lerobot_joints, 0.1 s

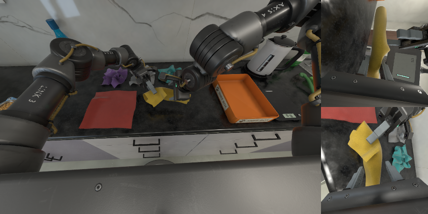R joints 117 17 -108 137 -66 -22 115, 462 -74 139, 49 25 -84, 86 -1 50, 62. L joints 92 4 -125 55 -34 95 107, 488 8 101, -82 -50 -27, -31 0 95, 28. Torso joints 684. Base. Head -3 56. Camera 121 -4 518, 56 -3 -83, -5 -100 0
{"right_j1.pos": 117.1, "right_j2.pos": 16.8, "right_j3.pos": -107.6, "right_j4.pos": 137.1, "right_j5.pos": -65.6, "right_j6.pos": -22.2, "right_j7.pos": 115.1, "right_grip.pos": 56, "left_j1.pos": 91.9, "left_j2.pos": 3.8, "left_j3.pos": -124.5, "left_j4.pos": 55.4, "left_j5.pos": -34.2, "left_j6.pos": 95.4, "left_j7.pos": 107.3, "left_grip.pos": 26, "t1.pos": 684.3, "forward.pos": 0.0, "left.pos": 0.0, "turn_left.pos": 0.0, "pan.pos": -3.1, "tilt.pos": 56.1}

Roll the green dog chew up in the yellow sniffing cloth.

{"right_j1.pos": 117.1, "right_j2.pos": 16.8, "right_j3.pos": -107.6, "right_j4.pos": 137.1, "right_j5.pos": -65.6, "right_j6.pos": -22.2, "right_j7.pos": 115.1, "right_grip.pos": 56, "left_j1.pos": 89.3, "left_j2.pos": 2.5, "left_j3.pos": -124.8, "left_j4.pos": 51.1, "left_j5.pos": -34.0, "left_j6.pos": 101.4, "left_j7.pos": 109.4, "left_grip.pos": 21, "t1.pos": 684.4, "forward.pos": 0.0, "left.pos": 0.0, "turn_left.pos": 0.0, "pan.pos": -3.1, "tilt.pos": 56.1}
